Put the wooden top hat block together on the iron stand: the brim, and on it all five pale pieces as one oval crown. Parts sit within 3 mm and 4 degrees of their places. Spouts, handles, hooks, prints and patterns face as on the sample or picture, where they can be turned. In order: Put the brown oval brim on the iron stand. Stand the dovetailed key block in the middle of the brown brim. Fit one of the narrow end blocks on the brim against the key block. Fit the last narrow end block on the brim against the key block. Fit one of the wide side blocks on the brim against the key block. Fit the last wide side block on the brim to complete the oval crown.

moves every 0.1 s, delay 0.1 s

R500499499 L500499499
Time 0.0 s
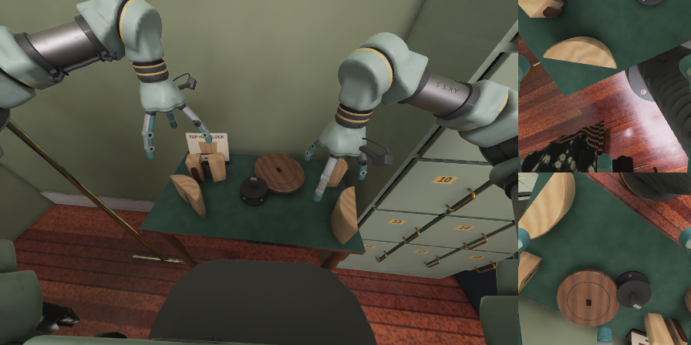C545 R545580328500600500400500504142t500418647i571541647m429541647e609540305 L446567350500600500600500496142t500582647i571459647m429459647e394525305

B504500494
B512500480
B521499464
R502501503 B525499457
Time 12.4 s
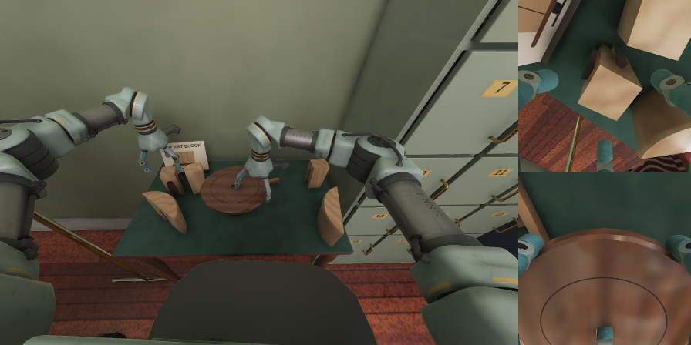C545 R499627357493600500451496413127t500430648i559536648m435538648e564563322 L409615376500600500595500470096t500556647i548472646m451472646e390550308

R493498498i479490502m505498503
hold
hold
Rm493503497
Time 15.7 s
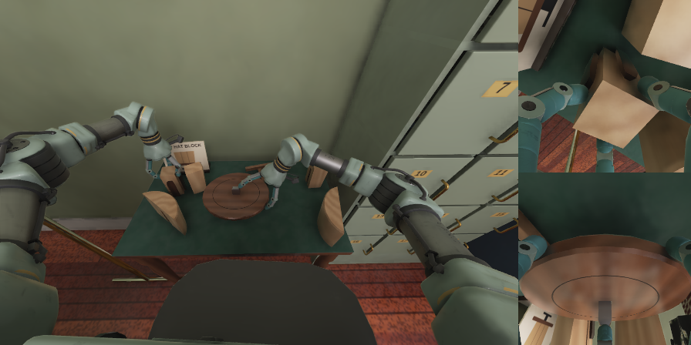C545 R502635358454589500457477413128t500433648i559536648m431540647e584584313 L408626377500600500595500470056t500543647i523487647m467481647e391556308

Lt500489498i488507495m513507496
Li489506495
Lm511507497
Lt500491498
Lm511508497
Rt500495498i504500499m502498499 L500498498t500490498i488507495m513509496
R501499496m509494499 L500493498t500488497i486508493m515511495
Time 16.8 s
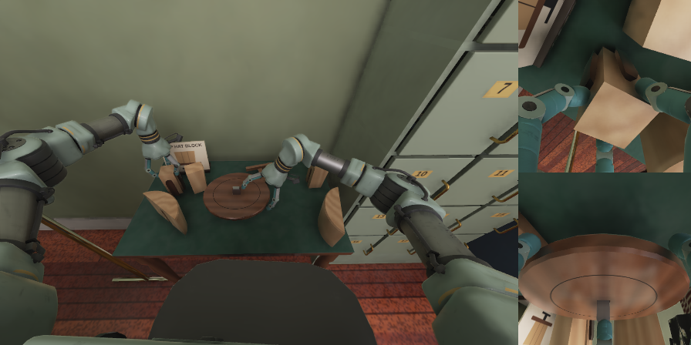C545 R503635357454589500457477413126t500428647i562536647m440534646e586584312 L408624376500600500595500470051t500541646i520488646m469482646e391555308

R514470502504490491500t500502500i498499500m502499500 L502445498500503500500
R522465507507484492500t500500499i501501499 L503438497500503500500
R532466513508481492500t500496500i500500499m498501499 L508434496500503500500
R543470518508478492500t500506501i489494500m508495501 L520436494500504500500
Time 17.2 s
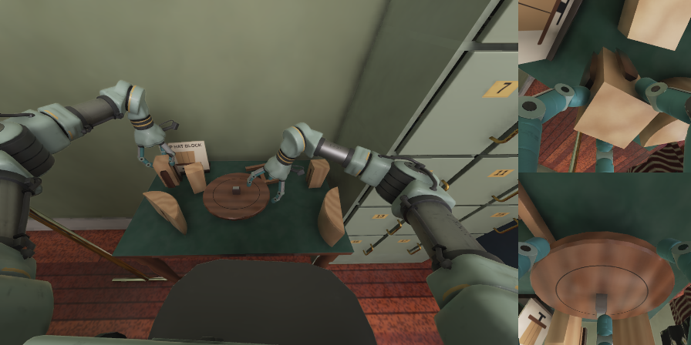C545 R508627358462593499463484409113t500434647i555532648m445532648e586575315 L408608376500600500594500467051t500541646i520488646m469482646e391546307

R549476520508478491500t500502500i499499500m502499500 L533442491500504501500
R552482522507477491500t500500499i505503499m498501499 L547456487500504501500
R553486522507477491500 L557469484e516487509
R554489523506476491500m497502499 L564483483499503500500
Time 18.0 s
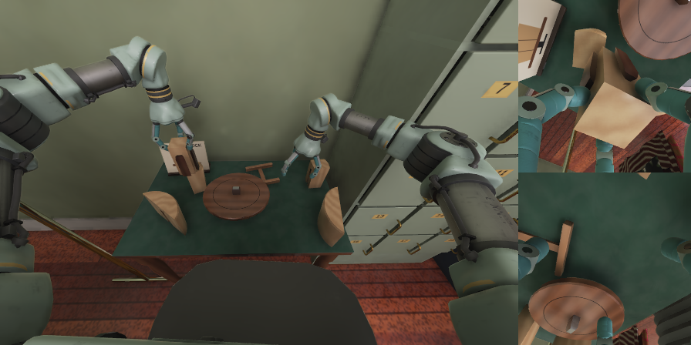C545 R540616372481598500511502401114t500435646i556533646m444532647e593556315 L437586369499600500591501460050t500541646i520488646m469482646e398534311

R553496522504476490500 L568499481500503499500
R550497521503476490500 L567500482500503499500
R546497519502476490500 L565505482500503500500
R538498516501478492500 L559512484500504500500
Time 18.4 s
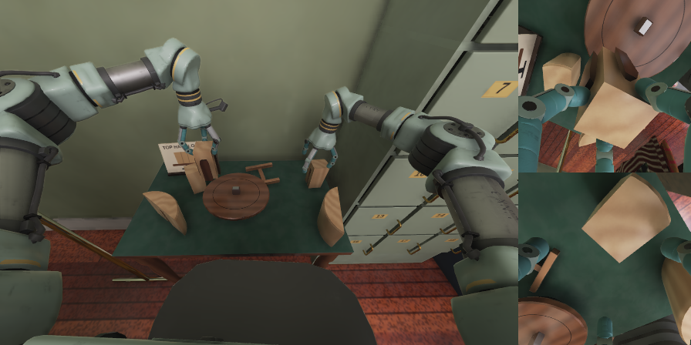C545 R557616380491600500537503407114t500435646i556533646m444533647e591552315 L458587364500600500590500456050t500541646i520488646m469482646e407534316

R530498512501482493500 L550520486500504500500i487508494m515512494
R519498507501488495500 L534526490500503499500
L520527493500502499500
L509519496
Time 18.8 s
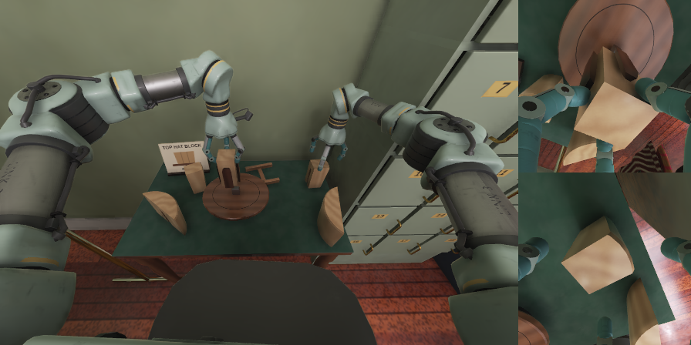C545 R568615385499600500556500417114t500435646i556533646m444533647e588550317 L475592360499600500588501452050t500541646i520488646m469482646e417537321

hold
hold
hold
hold
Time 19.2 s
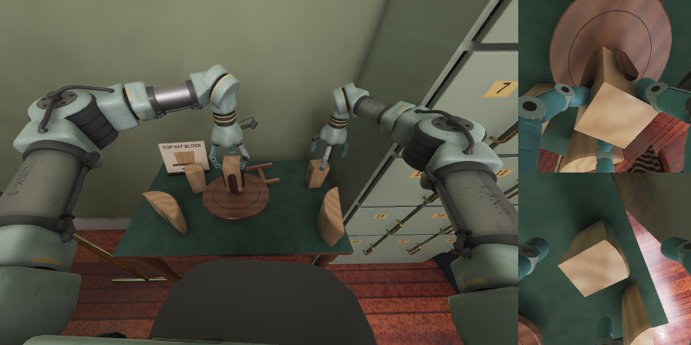C545 R569615385500600500558500418114t500435646i556533646m444533647e588550317 L478598359500600500588500452050t500541646i520488646m469482646e418540321

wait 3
R499499497
hold
R499499497
hold
hold
R499506497t500508500i495497500m504498500 L499502500498501500500e506506503
R499514497 L499506501497501500500e506509503
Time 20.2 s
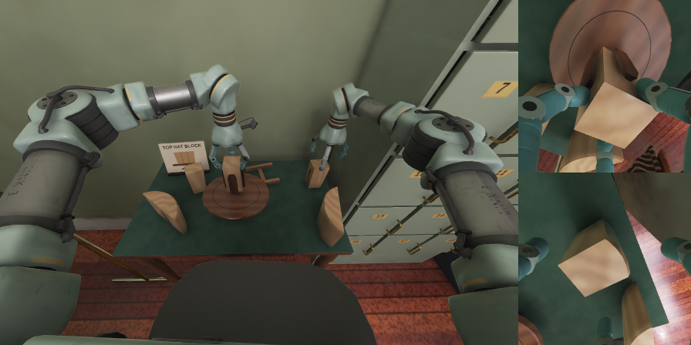C545 R568616385500600500558500418114t500435646i556533646m444533647e588550317 L478598359500600500588500452050t500541646i520488646m469482646e418541322

R499520497t500506500i495497500m504498500 L499509501
R499521498t500501500i495497500m504497500 L500509500
R499518498i495497500m504497500 L500510499
R500514498i495497500m504497500 L500511498
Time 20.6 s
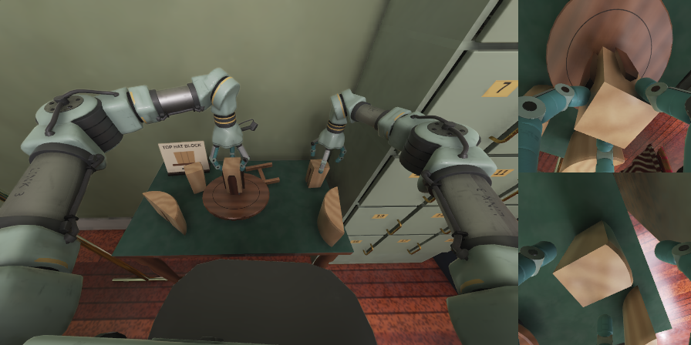C545 R568621385500600500558500418102t500442646i551529646m448530647e587553317 L478600360500600497587499451050t500541646i520488646m469482646e419543322

R500510497t500502500i495497500m504498500 L499513498
R500507497t500503500i495497500m504498500 L499513498
Rt500504500i495497500m504498500 L499513499
R500501498t500504500i495497500m504498500 L500511499
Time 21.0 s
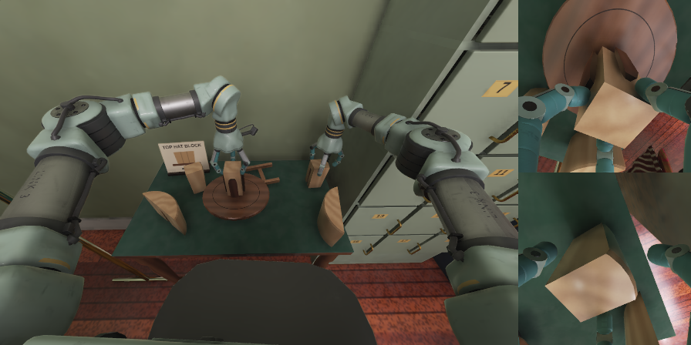C545 R568625385500600500558500418092t500444647i545526646m453527647e587556317 L478605360500600497587499451050t500541646i520488646m469482646e419546322

Rt500503500i496497500m504498500 L500508499i488507495
Rt500504500i496497500m504498500 L500505498
Rt500505500i496498500m504497500 L500502498
Rt500505500i496498500m504497500
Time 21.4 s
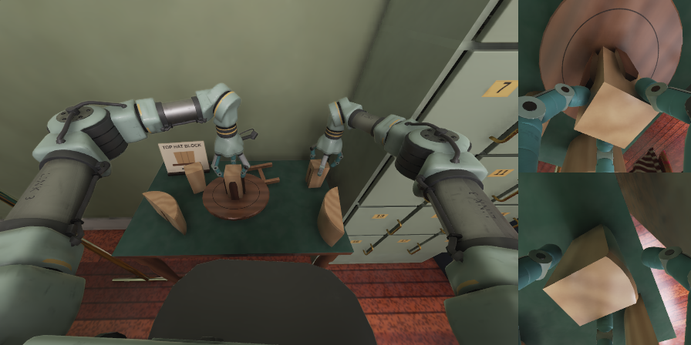C545 R568626385500600500558500418082t500448647i540523646m457525647e587556317 L478608360500600497587499451051t500541646i520488646m469482646e418548322

Rt500505500i496498500m504497500
Rt500505500i496498500m504498500
Rt500505500i496498500m505498500
Rt500505500i496498500m505498500
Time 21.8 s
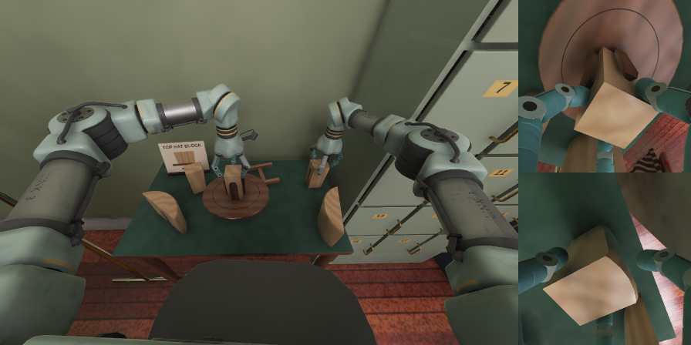C545 R568626385500600500558500418071t500454647i535520646m462522647e587556317 L478608360500600497587499451051t500541646i520488646m469482646e418548323

Rt500505500i496498500m505498500
Rt500505500i496498500m504497500
Rt500505500i496498500m500499500
Rt500499500i496498500 Lt500493499i494504498m508506498
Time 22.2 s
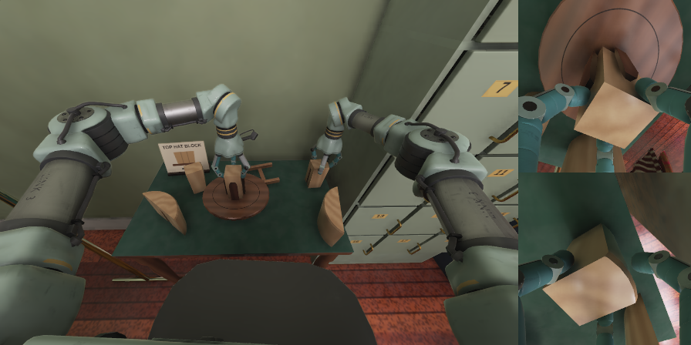C545 R568626385500600500558500418061t500460647i531518646m466520647e587556317 L478608360500600497587499451051t500541646i520488646m469482646e418548323

R500498498t500499500i496498501 Lt500499500i499500500m501500500
Ri496498501 L499495499t500501500i501499500m499499500
Ri496497500 L499489499t500503500i502499500m498499500
R499495498i498498500 L499481499500498500500t500504500i503498500m497499500
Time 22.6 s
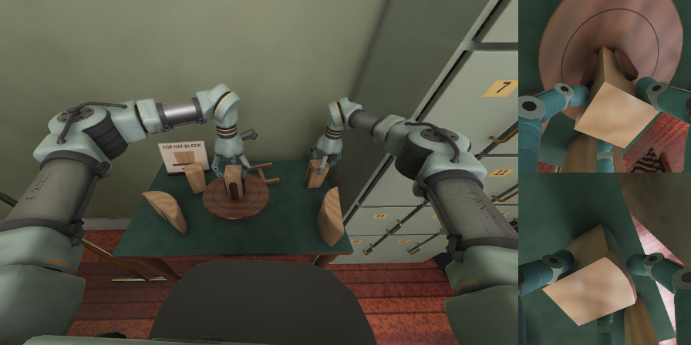C545 R568626385500600500558500418059t500459647i527516647m465520647e587556317 L478608360500600497587499451053t500542647i521488646m468481647e418548323

R498490497t500506499i494496497m507496498 L498472500500493500500t500508500i510494500m493497500
R495482496t500511497i487493494m514492496 L491467503500487501500t500515500i523487501m487492500
R492473495t500515496i483490492m518490494 L480465508501481501500t500512500i522487500m487492500
R487463493500501501500i486492494 L468472513501478501500t500505500i516491500
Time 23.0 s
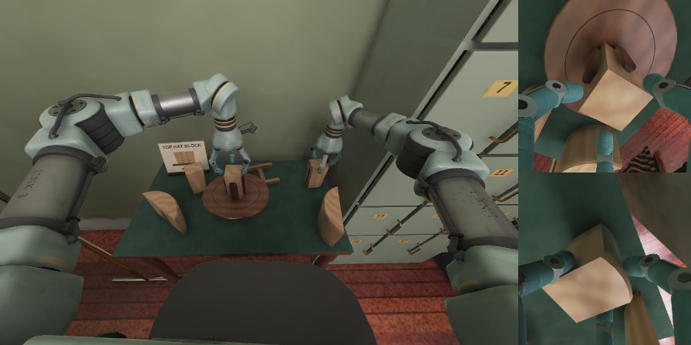C545 R568624385500600500558500418054t500461646i523513646m467519646e587555317 L477601360500600497590499456072t500551647i531482647m461478647e418543322

R480454490i488493495m516489495 L460484517501476500500t500498499
R474447488500502500500 L455498519501476500500t500497500
R468442486 L454509520501476500500i502499500
R465440484500502500500m515488495 L454517520501476501500
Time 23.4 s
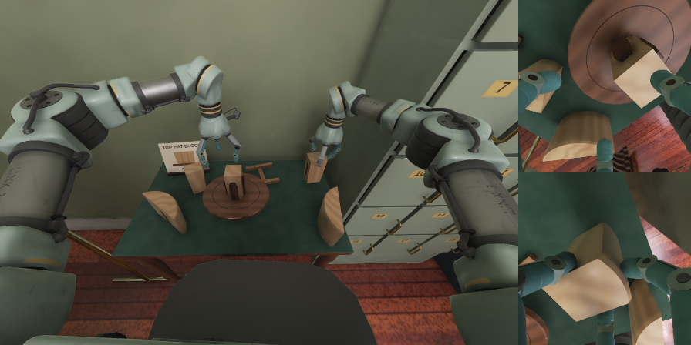C545 R563612383500600500557500418052t500462646i522512645m468519646e588547316 L466595365500600498598500480093t500555646i546473647m452473647e413540320

R463439483 L456523519501476501500
R461441482500502500500 L458526518501476501500e489523497
R458444481 L460529517501476500500
R452450479500502500500 L462529516501476500500
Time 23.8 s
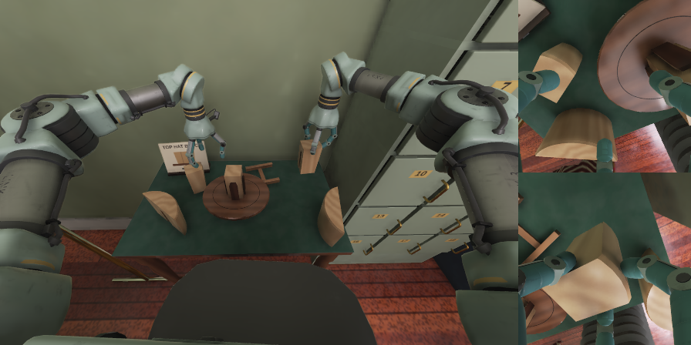C545 R551593378500600500555500417052t500462646i522512645m468519646e586535316 L452602372500600499600500507094t500555647i548473647m452472647e407544318

R448457477 L465528515501476500500
R443465475500502500500 L469524513501478501500
R441473474i488494496m515487495e467488505 L475520510501481501500
R438481473499502501500 L483514507501486500500
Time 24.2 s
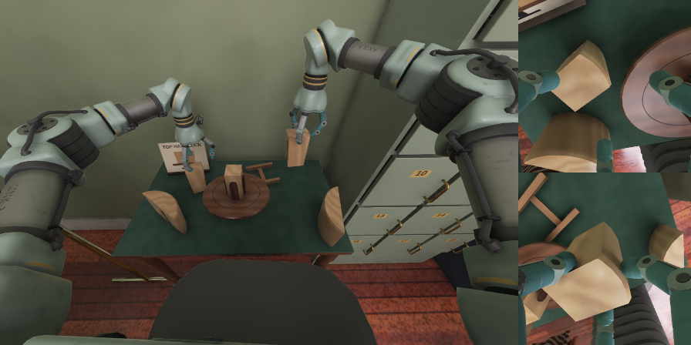C545 R535578372501600500554500416052t500462646i522512645m468519646e578526315 L440611378500600499594500533094t500555647i548473647m452472647e405551317

R437488472 L491507503501491500500
R438494473500502501500
R441496474500502500500
R449497477
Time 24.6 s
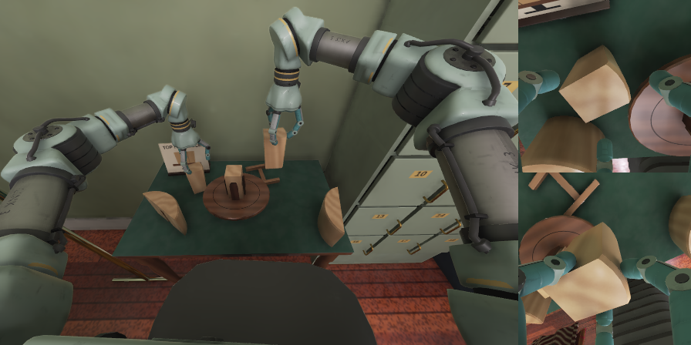C545 R515575364500600500552500415052t500461646i521513646m467519646e568524317 L436615380500600500589500545094t500555647i548473647m452472647e404554316

R458498481
R471498486
R484498491i490494496m515486494
hold
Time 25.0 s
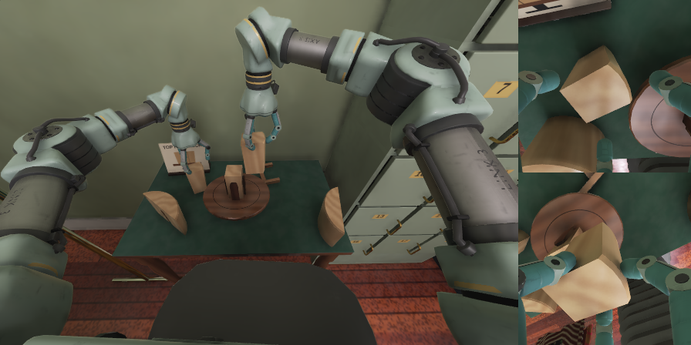C545 R500574358501600500551499414052t500461646i521513646m467519646e558523318 L436615380500600500589500545094t500555647i548473647m452472647e404554316

hold
hold
hold
hold
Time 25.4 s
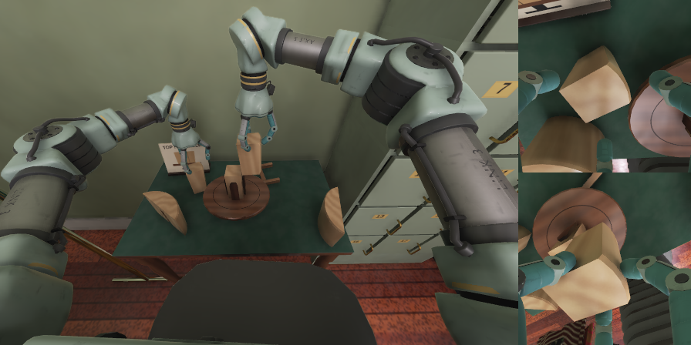C545 R498574357501600500551500414052t500461646i521513646m467518646e556523318 L436615380500600500589500545094t500555647i548473647m452472647e404554316

hold
R502498499
R503498499
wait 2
Rt500514496i491494496
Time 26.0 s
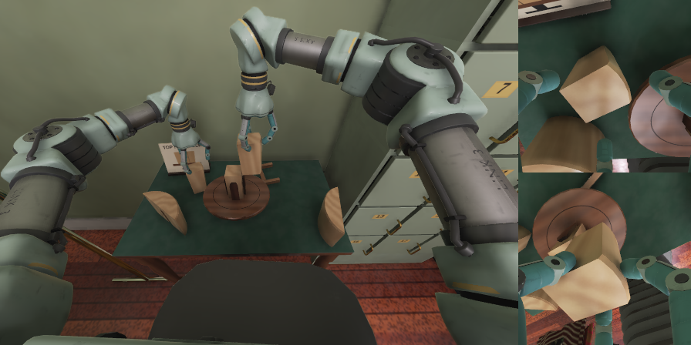C545 R499574357501600500551500414052t500461646i521513646m467518646e557523318 L436615380500600500589500545094t500555647i548473647m452472647e404554316

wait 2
R504506498500500504500 L501507499t500496500i496502500m504502500
R506514498500499508500 L502515499
R506521499i492494497m516486494 L502521499t500496500i496502500m504502500
R504523499 L502521499t500496500i496502500m504503500
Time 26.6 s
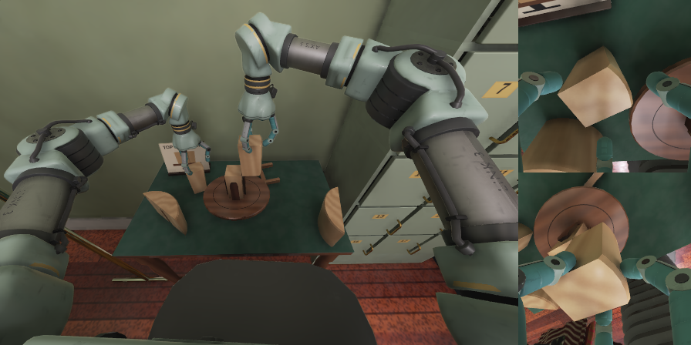C545 R499577357496600500551502414052t500461646i521513646m467518646e560526318 L436618380500600500589500545087t500551647i545474647m455474647e405555317

R501520499500500502500 L501518499t500496500i496503500m504503500
R499517498 L500514498t500496500i496503500m504503500
R499515497 L500510498t500495500i496503500m504502500
R500516497 L501506498t500495500i496502500m505502500
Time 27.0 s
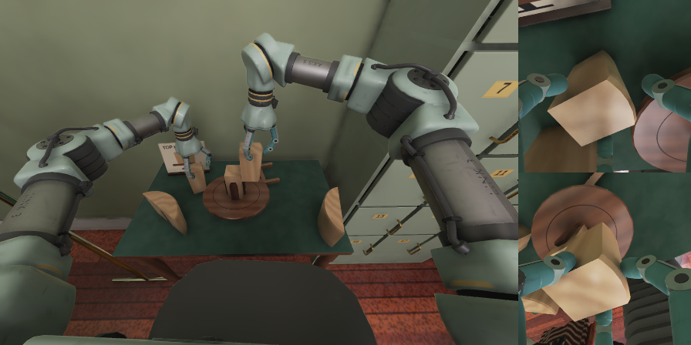C545 R499584357494600500551503414052t500461646i522512646m467518646e563531320 L436624380500600500589500545077t500547647i540477647m459477647e405559316

R502522498 L501503498t500495500i495502500m505502500
R502528499 Lt500495500i495502500m504502500
R502533499 Lt500495500i495503500m504503500
R501535498i493495497m517486493 Lt500494500i495503500m504503500
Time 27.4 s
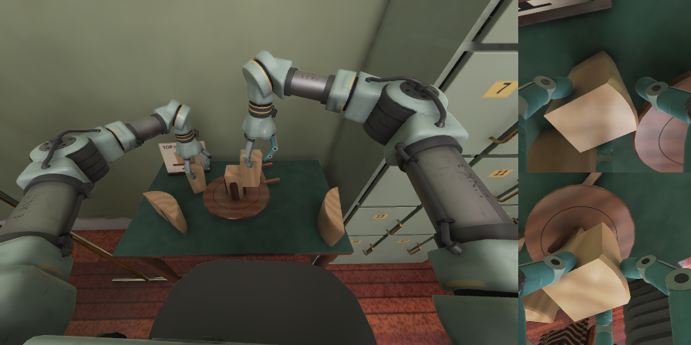C545 R499592357494600500551503414052t500461646i522512646m467518646e564536321 L436626380500600500589500545066t500541647i535479647m464479647e405560316

R500533498 Lt500494500i495503500m501501500
R501530498 Lt500494500i500500499
R501523499e499521502 Lt500494500
R501518499e500519501 Lt500494500
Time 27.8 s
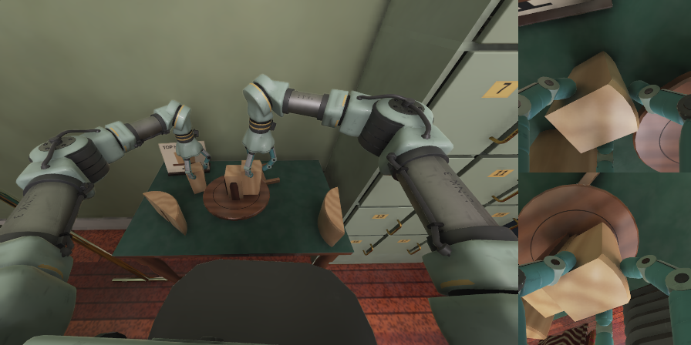C545 R499603357494600499551503414052t500461646i522512646m467518646e564543322 L436626380500600500589500545060t500534647i534481647m464480647e405560316

R501511499m515486493 Lt500496498i491505498m507504498
R501507498 Lt500492497i484509496m513507496
Lt500489495i479512493m519510494
Li480510494m518508495
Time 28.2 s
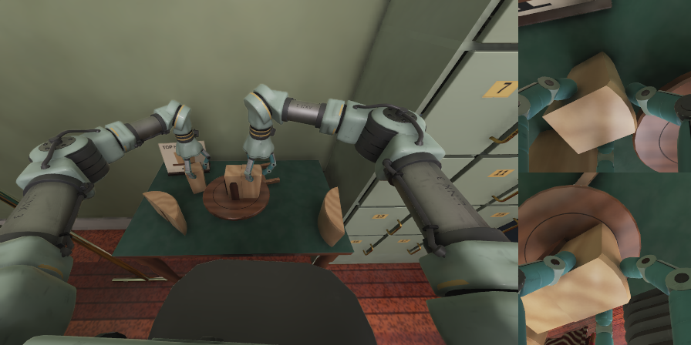C545 R499608357494600500551503414052t500461646i522512646m467518646e565548322 L436626380500600500589500545055t500531646i533482646m466482646e405560316

hold
L501498499m518507495
Ri494496498m515486495
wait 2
Rt499514496m516485494
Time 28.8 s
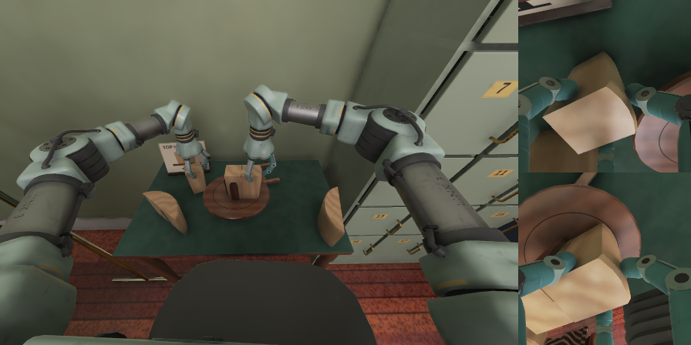C545 R499608357493600500551503414052t500461646i522512646m467518646e565548322 L436626380500600500589500545054t500530646i532482646m466482646e405560317

L502498499i481508495m519506495
hold
hold
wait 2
Rt500507498i497498499m508492497 L501494498
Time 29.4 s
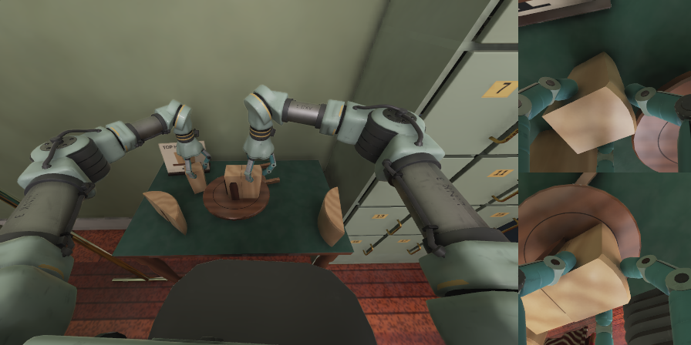C545 R499608357493600500551503414052t500461646i522512646m467518646e565548322 L436626380500600500589500545054t500530645i532482646m466482646e405560317

R501497499t500500501i499500500m501500500 L501491498t500490497i480508494m519505495
R501492499t500499500i501501500m499501500 L501487498500495500500
R503486498500499500500t500498500i503501500m498501500 L502485498500489500500
R510478495501495500500t500497499i504502500m497501500 L502482497500482500500
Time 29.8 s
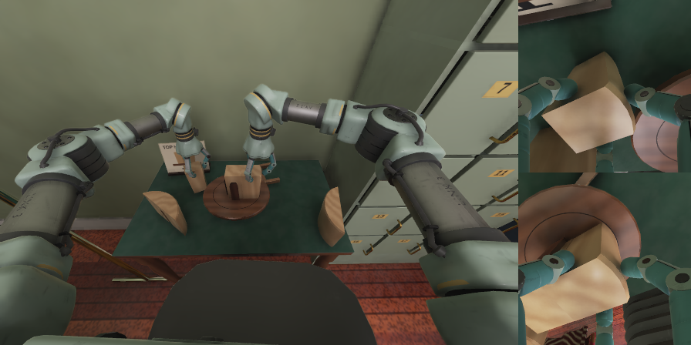C545 R499607357494600499551503414055t500459647i523513646m466520646e565548322 L437624380500600500588500547054t500529645i533482647m467481646e405560316

R520473491501491500500t500492500i511506500m493503500 L503479496500478500500
R536476485501486499500t500485500i522513500m486508500 L503478496500476500500
R550483479501483499500t500478500i527516500m481511500 L504477495500475500500
R560493476501481498500t500481500i524514500m483510500 L505476495500475500500
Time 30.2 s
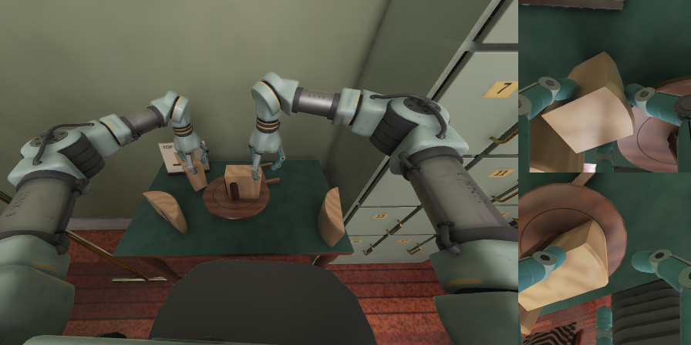C545 R506600355494600500560504420081t500448647i538521647m456525647e570543321 L437619379500600500575500566054t500529645i533482647m467481646e405557316

R563500475501480498500t500490500i515509500m490506500 L505476495500475500500e503495501
R563507474500480498500 L505476495500475500500
R562511474500480498500 L504477495499475500500
R562515475500480498500 L504477494499475500500
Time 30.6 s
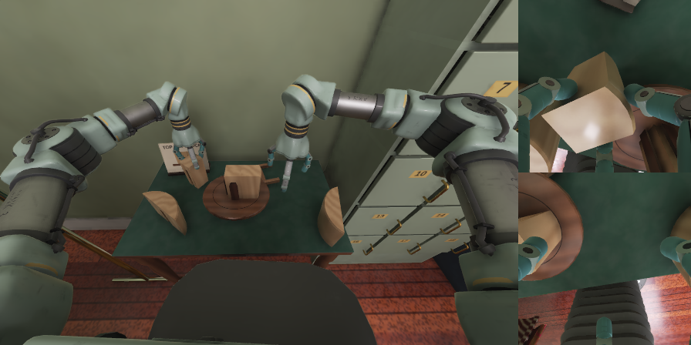C545 R526600347496600500576503435115t500434647i557532647m443532647e588540316 L438612378501600500554500584054t500529645i533482647m467481646e403555316

R561518475501479498500 L504476494500475500500t500492497i479507493m520506494
R561520475500479498500 L505476494500475500500
R560521475500480498500 L504476495500475500500
R556520477500480499500 L505477494499475500500
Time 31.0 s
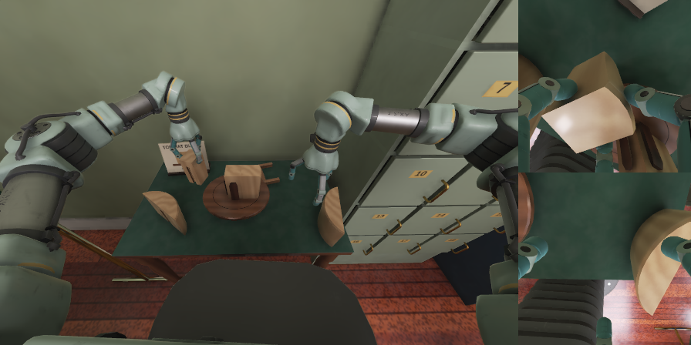C545 R545606340498600500589502454116t500434647i557533647m443532647e606542307 L439605377501600500528500596054t500529645i533481647m467481646e403552316

R551520479500480499500 L505477495500475500500
R542517483500482499500 L505477494500475500500
R534513486500485498500 L504477494500475500500
R521508490 L504477494499475500500
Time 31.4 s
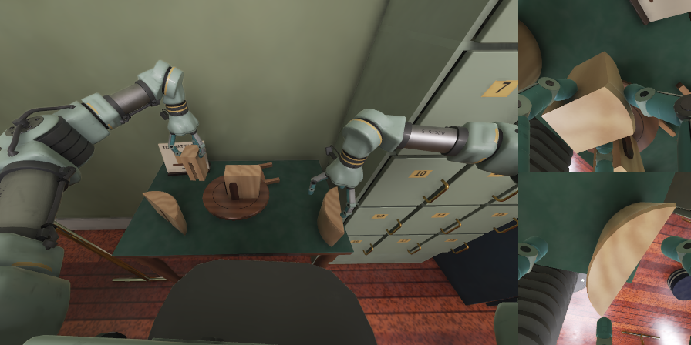C545 R561612334499600500597501474116t500434647i557533647m443532647e619544296 L441598376501600500500500600054t500529645i533481647m467481646e403549316

L504477493499475500500
R503500497 L505478493499475500500t500493498i479507494m520505495
L505478493500475500500
R500499499500500500500 L506478492500475500500
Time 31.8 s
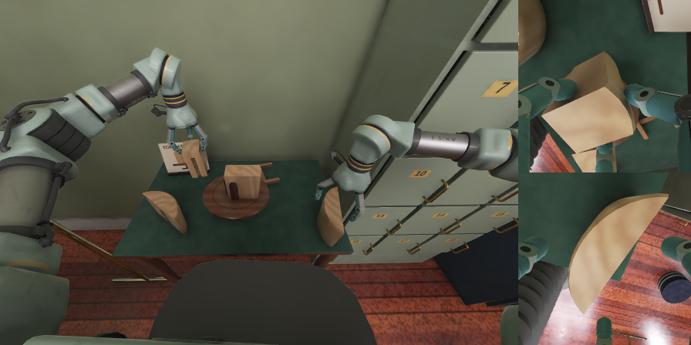C545 R565614332500600500598500480116t500434647i557533647m443532647e623545293 L442591374501600499472501596054t500529645i533481647m467480646e403546316

L507478491500475500500
L508479490499475500500i479506493m521506494
L508480490499475500500
L509480490500475500500
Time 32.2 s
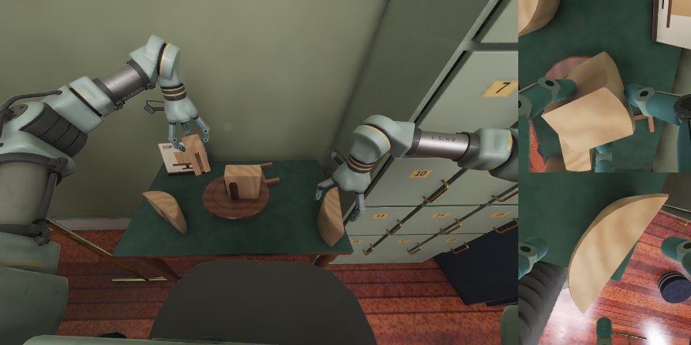C545 R565614332500600500598500480116t500434647i557533647m443532647e623545293 L444585372501600499447501585054t500529646i533481647m467480646e404543316

L509481489500475500500t500494498m520505494
L510482487499475500500
L511483487499475500500e504492500
L512485486499475500500e504490500
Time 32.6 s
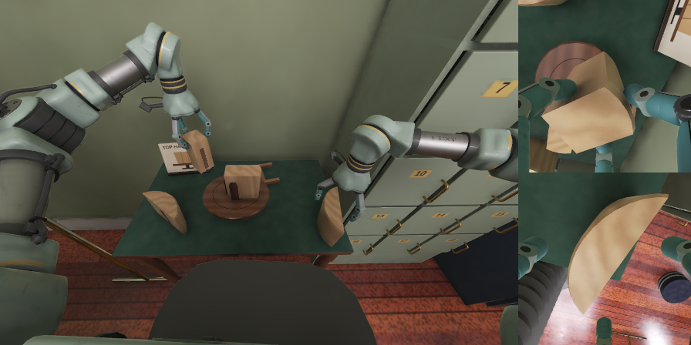C545 R565614332500600500598500480116t500434647i557533647m443532647e623545293 L447580369501600499425501567054t500529646i533481647m467480646e404541316

R500498499 L512486485500475500500
L513488484500475500500
L513489484500475499500e502494500
L514491484499475499500
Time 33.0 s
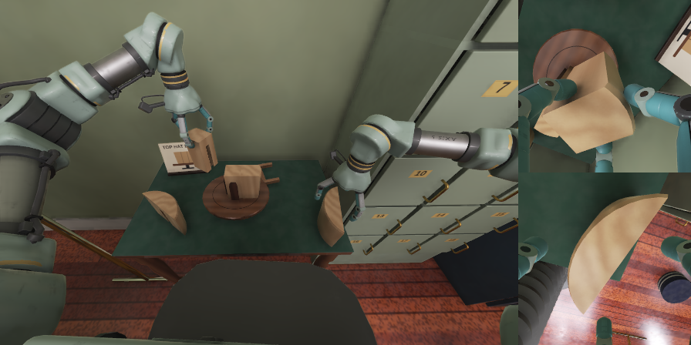C545 R565614332500600500598500480116t500434647i557533647m443532647e623545293 L451576364501600500410501543054t500529646i533481647m467480646e404539316

L514492484499475499500
L514494484499475500500e503499501
L513496485499476500500t500495499e504499502
L511497487499478500500
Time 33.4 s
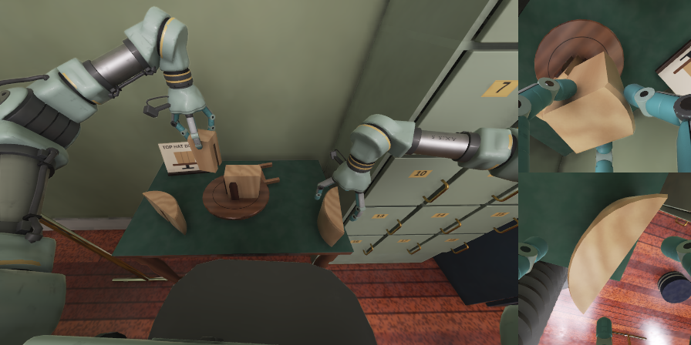C545 R565614332500600500598500480116t500434647i557533647m443532647e623545293 L456574360502600499401502517054t500529646i533481647m467480646e405538316

L508498489500482500500m521505494
L505498493500488500500
hold
Li478506493m520505494
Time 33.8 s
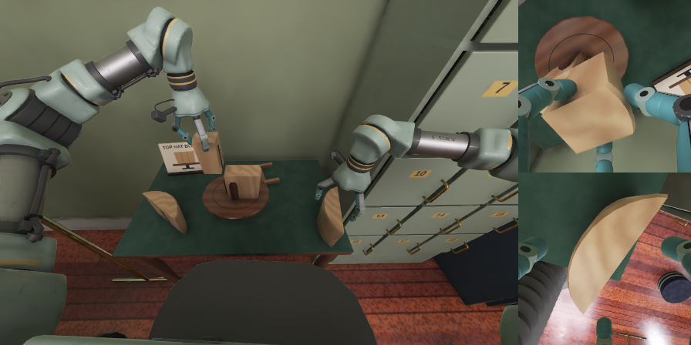C545 R565614332500600500598500480116t500434647i557533647m443532647e623545293 L458574357502600499400502498054t500529646i533481647m467480646e405538316

L500498498
hold
hold
Li478505493
hold
R499499499 L498498498
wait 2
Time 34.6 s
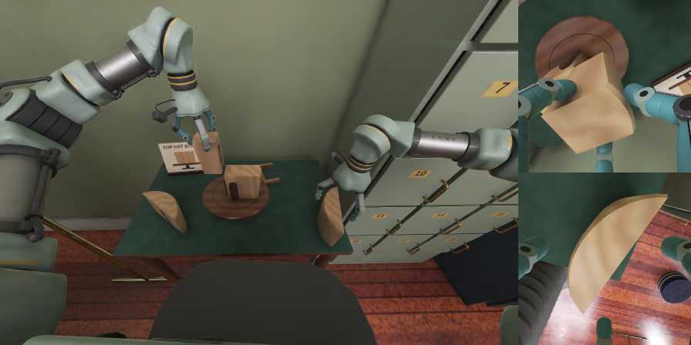C545 R565614332500600500598500480116t500434647i557533647m443532647e623545293 L458574357502600499400502497054t500529646i532480647m467480646e405538316

R499498499
L500498499
Lt501495498
Lt501495498
R499503499t500506500i496498500m504498500 L501504499
R499511498 L501513499501500499500t501495499
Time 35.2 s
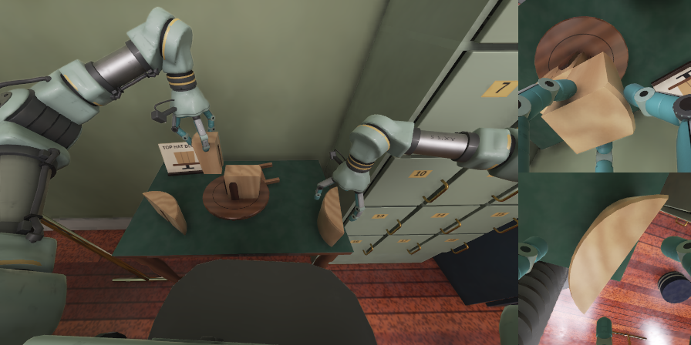C545 R565614332500600500598500480116t500434647i557533647m443532647e623545293 L458574357502600499400502497054t500529646i532480647m467480646e405538316

R499517498m504498500 L502521499
R500520498i496498500m504498500 L502524499t501495499
R499519499t500501500i496498500m504498500 L502522499t501495498
R500517499t500501500i496498500m504498500 L501519499t501495498
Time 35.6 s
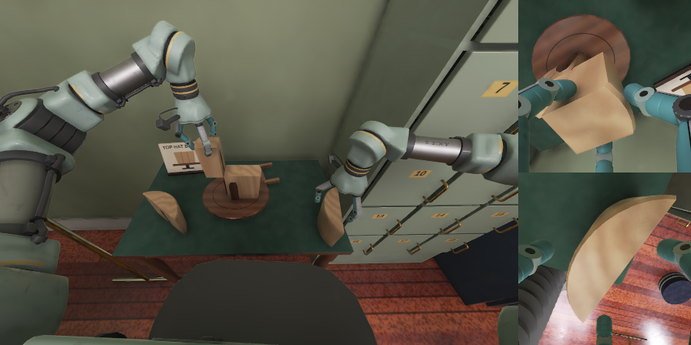C545 R565619332500600500598500480106t500440647i553531647m447530647e622548294 L459580357502600500400502497054t500529646i532480647m467480646e404543316

R500512499t500503500i496498500m504498500 L501517499t501495498
R500509498t500503500i496498500m504498500 L500516499
R500505499t500503500i496498500m504498500 L500519498
Rt500503500i496497500m504498500 L500524498t501496499
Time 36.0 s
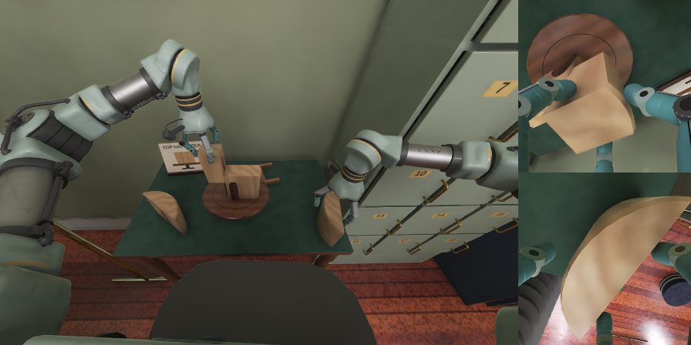C545 R565624332500600500598500480097t500442647i548528647m452528647e622551294 L459587357502600500400502497054t500529646i532480647m467480646e404548316

R499500499t500503500i496497500m504498500 L500530498t501496499
Rt500503500i496497500m504498500 L500534499t501496499
Rt500503500i496498500m504498500 L500535499
Rt500504500i496498500m504497500 L500532499t501495498
